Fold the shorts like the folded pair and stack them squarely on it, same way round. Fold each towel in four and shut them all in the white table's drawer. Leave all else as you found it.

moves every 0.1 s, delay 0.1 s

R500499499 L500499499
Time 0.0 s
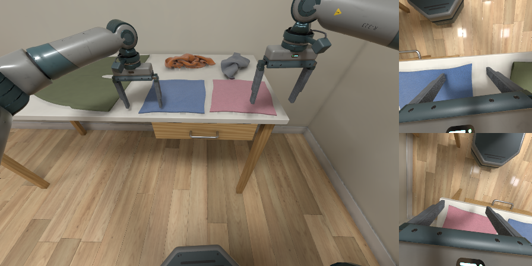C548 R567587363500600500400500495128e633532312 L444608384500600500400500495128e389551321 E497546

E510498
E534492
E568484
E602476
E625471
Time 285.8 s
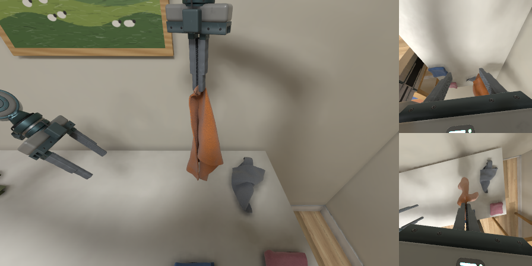C539 R503548349500600500593500464005e578488308 L419608335557582500500500600085e342568260 E500538

R503499504500509500500 L523507505503493494500
R503499506500513500500 L532511508504490492500
R503499507500514500500e494497499 L534512509505489491500
R503499507500515500500 L534512510505488491500
R503499507501515501500 L534512509505488491500
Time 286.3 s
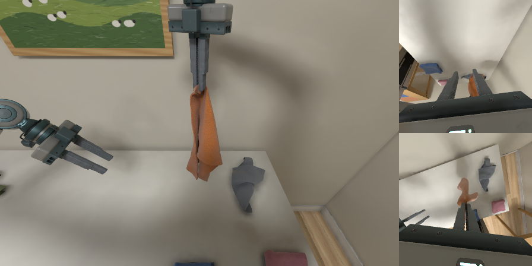C539 R504548351501600500588499452005e577487308 L429612338564576510489496599045e341569259 E500538

R503499507501515500500 L534512509505488491500
R503499507501514500500 L535512508505489491500
R503499507500514500500 L535511508505489491500
R503499507500514500500 L534511509505489491500e502508505
R503499507500515500500 L534510509505488491500
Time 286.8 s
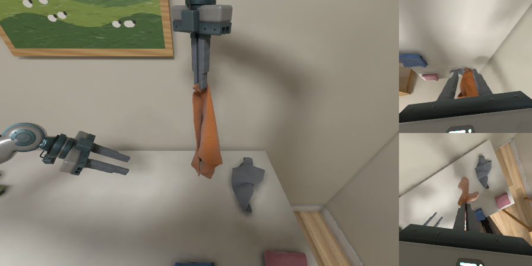C539 R505549355500600500576500435005e575487307 L442618342570567526472492596045e342573259 E500538

R503499507501515500500 L534510509505488491500
R503499507501515500500 L534510508505489491500
R503499507500514501500 L534510508505489491500
R502499506500514501500 L534509508506489491500
R503499507500514500500 L535510507505489491500
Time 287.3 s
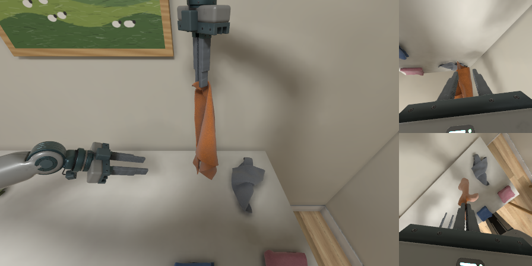C539 R505549358500600500562500421005e574486307 L456622346572556542456490589045e344579263 E500538

R503499507500515500500 L534509507505489491500
R503499507500515500500 L534509507505489491500
R503499507500514500500 L534508508506488490500
R503499507501514500500 L534508508506488490500
R503499507501514500500 L533508508505488490500
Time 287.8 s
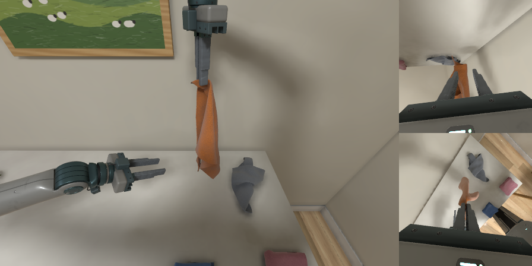C539 R506549362500600500545500411005e572486307 L469627350571543556441491581045e351598268 E500538

R503499506500515500500 L532508508505488491500e534567502
R503499506500515500500 L532508508505488491500e539568500
R503499507500515500500 L532508508505488491500
R502499507500514500500 L532508508505488491500
R502498507500514500500 L532508508505488491500
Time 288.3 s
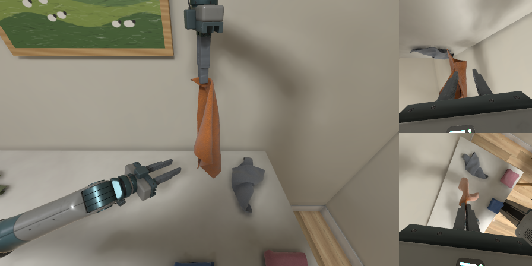C539 R506548365500600500525500403005e569486307 L482630353565530570428495569045e366625267 E500538

R503499507500514500500 L532508507505488491500
R503499506501514500500 L531507506505489492500
R503499504501510500500 L522505504504492494500
hold
L504500500
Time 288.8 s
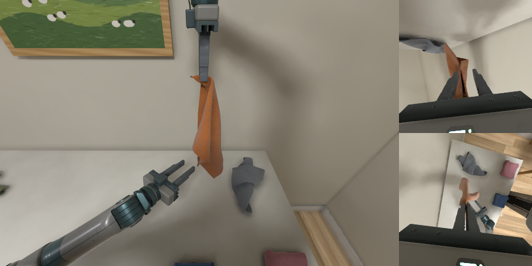C539 R507548368500600500508500400005e567486308 L494634356557518580419500558045e385646261 E500538

R500499499500501500500
hold
hold
hold
hold
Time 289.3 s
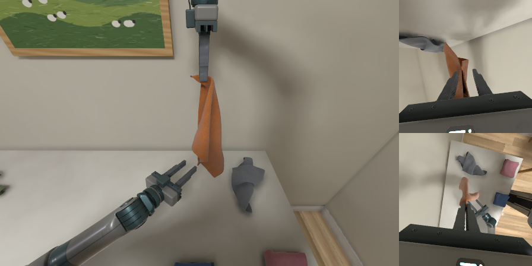C539 R507548368500600500507500400005e567486308 L494634357557517581418500557045e386647261 E500538

L502499500
hold
hold
hold
hold
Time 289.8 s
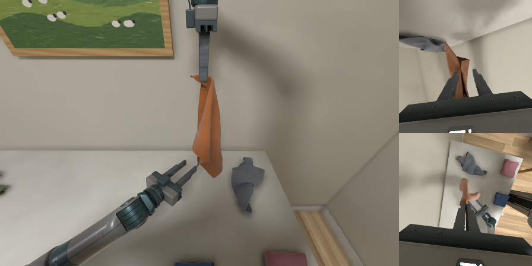C539 R507548368500600500507500400005e567486308 L494634357557517581418500558045e386647261 E500538

hold
hold
hold
hold
hold
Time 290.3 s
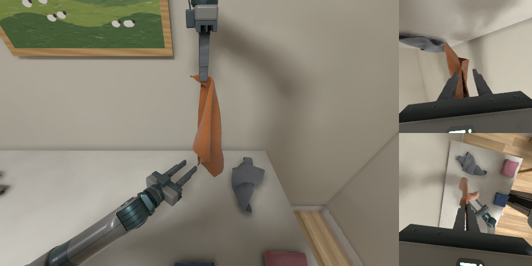C539 R507548368500600500507500400005e567486308 L494634357557517581418500558045e386647261 E500538

hold
hold
hold
hold
hold
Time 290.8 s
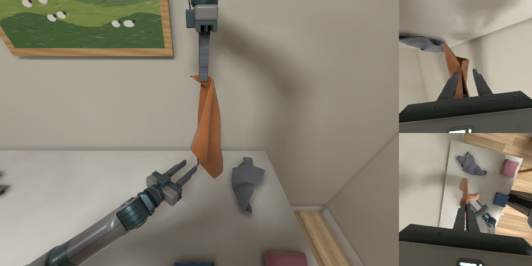C539 R507548368500600500507500400005e567486308 L494634357557517581418500558045e386647261 E500538

hold
hold
hold
hold
hold
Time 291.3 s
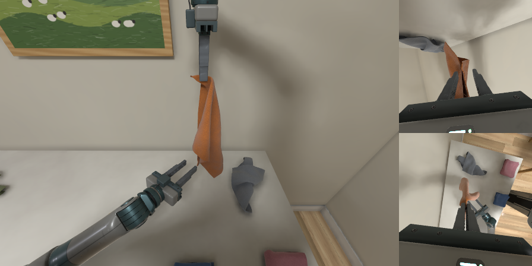C539 R507548368500600500507500400005e567486308 L494634357557517581418500558045e386647261 E500538

hold
hold
hold
hold
hold
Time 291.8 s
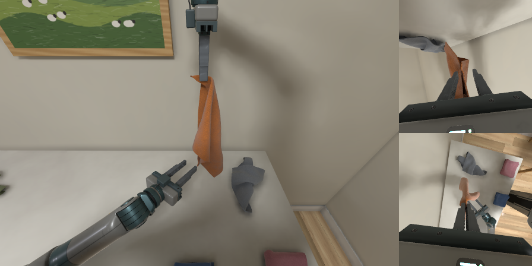C539 R507548368500600500507500400005e567486308 L494634357557517581418500558045e386647261 E500538

hold
hold
hold
hold
hold
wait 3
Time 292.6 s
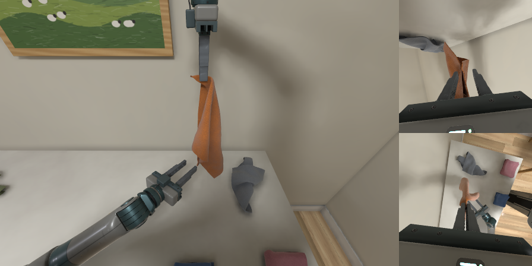C539 R507548368500600500507500400005e567486308 L494634357557517581418500558045e386647261 E500538

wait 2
L503503502500497500481
L506507505500495500500
L508510507500493500500
L509511508500492500500
L509511509500492500500
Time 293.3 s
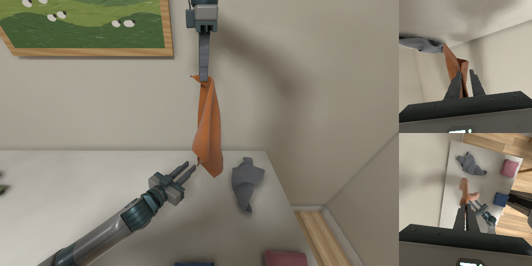C539 R507548368500600500507500400005e567486308 L496636359552517583415500553026e393652260 E500538

L508511508500493500500
L506507506500495500500
hold
hold
hold
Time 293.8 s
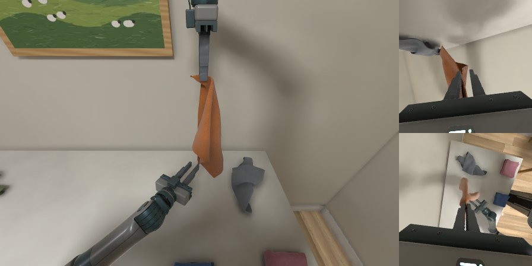C539 R506548368500600500507500400005e567486308 L498640362546518587411500546026e401656258 E500538

hold
hold
hold
L500498500
hold
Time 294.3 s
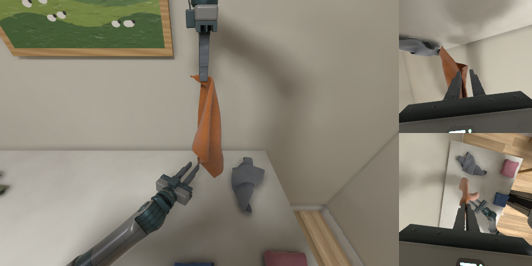C539 R507548368500600500507500400005e567486308 L498640362546518587411500546026e401656258 E500538

hold
hold
hold
L504501503
L507502507
L509502510
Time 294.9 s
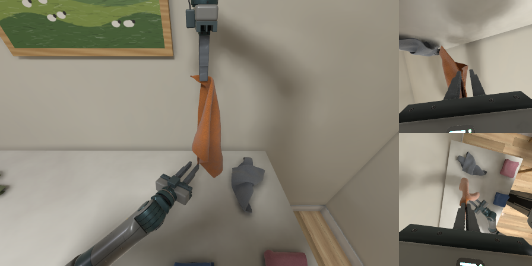C539 R507548368500600500507500400005e567486308 L498640363546518587411500546026e402656259 E500538

L509501512
L508501513e506497514
L507500512
L505500509
L503499504
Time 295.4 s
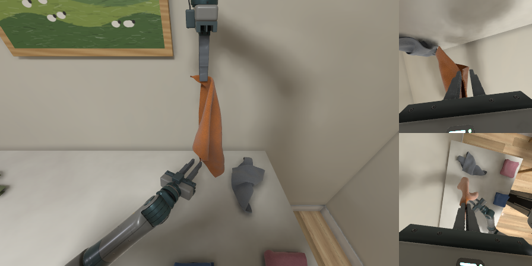C539 R506549368500600500507500400005e567486308 L501641368546518587411500546026e405656263 E500538

hold
hold
hold
hold
hold
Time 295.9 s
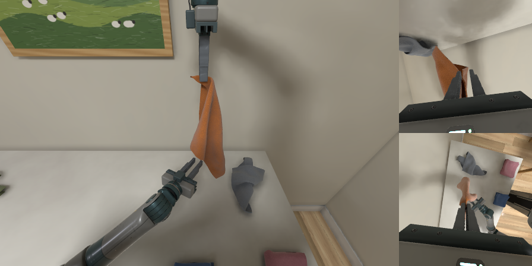C539 R507549368500600500507500400005e567486308 L502641369546518587411500546026e405656264 E500538

hold
hold
hold
hold
hold
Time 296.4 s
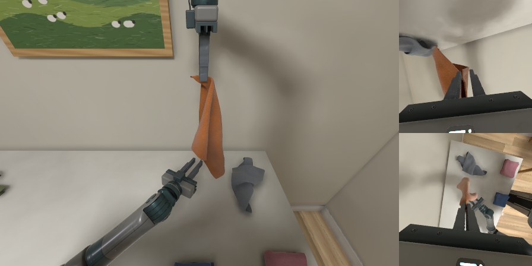C539 R507549368500600500507500400005e567486308 L502641369546518587411500546026e405656264 E500538

hold
hold
hold
L501502498
L501505498
L502508498501501500500
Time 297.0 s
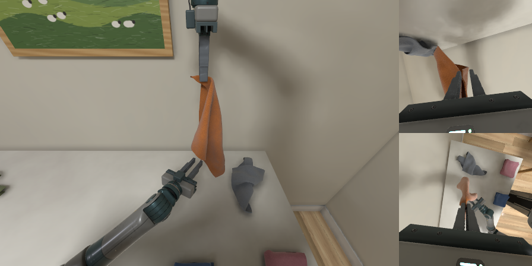C539 R507549368500600500507500400005e567486308 L502641369546518587411500546026e405656263 E500538

L502507499
L502505499
hold
hold
hold
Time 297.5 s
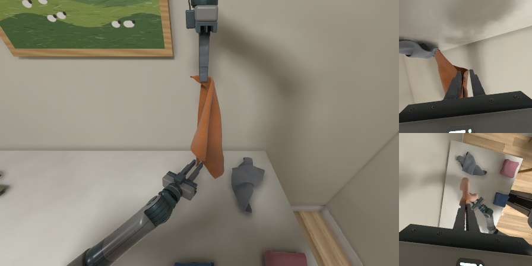C539 R507549368500600500507500400005e567486308 L502644369546517587412500547026e405657262 E500538

hold
hold
hold
hold
hold
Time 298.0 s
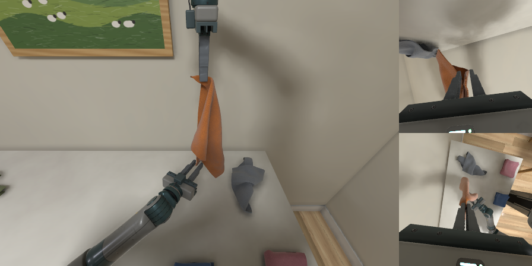C539 R507549368500600500507500400005e567486308 L502644369546517587412500547026e405657262 E500538

hold
hold
hold
hold
hold
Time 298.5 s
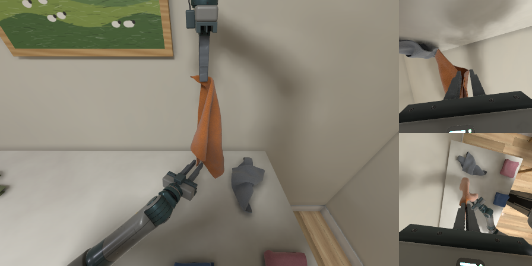C539 R507549368500600500507500400005e567486308 L502644369546517587412500547026e405657262 E500538

hold
hold
hold
hold
hold
hold
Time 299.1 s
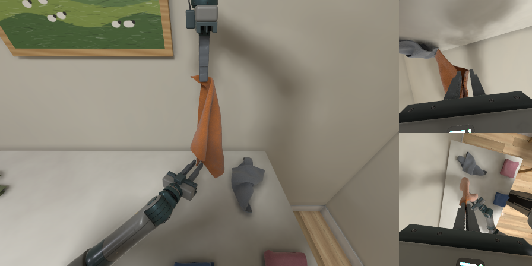C539 R507549368500600500507500400005e567486308 L502644369546517587412500547026e405657262 E500538

L500499499500500500488
hold
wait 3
L501497499
L501495500
L501493500
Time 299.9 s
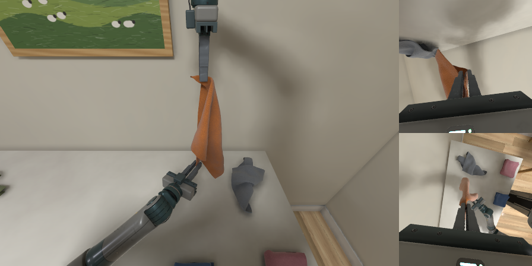C539 R507549368500600500507500400005e567486308 L502644369546517587412500547014e405657262 E500538

L501492500
L500493500
hold
hold
hold
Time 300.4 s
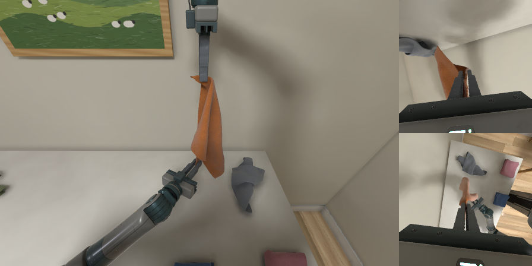C539 R507549368500600500507500400005e567486308 L502642369546517587412500547014e405656264 E500538

hold
L501499499
hold
hold
L501499499500500500493
L501499499500500500493
